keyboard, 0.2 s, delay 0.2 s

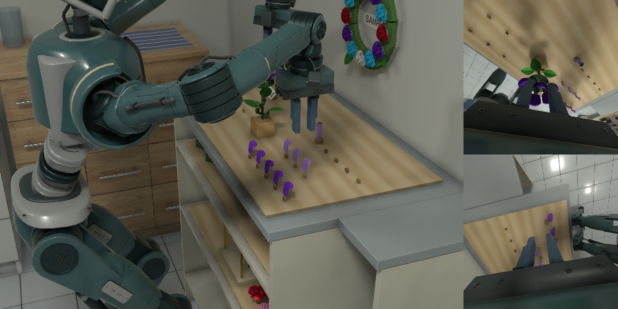R 141 532 1184, 1 100 1, -95 1 -33, 23. L 97 492 1540, -10 99 -12, 75 -1 -66, 29. Base. Camera 713, -1 45 89, 100 2 0

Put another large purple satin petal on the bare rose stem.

L> f4 x3
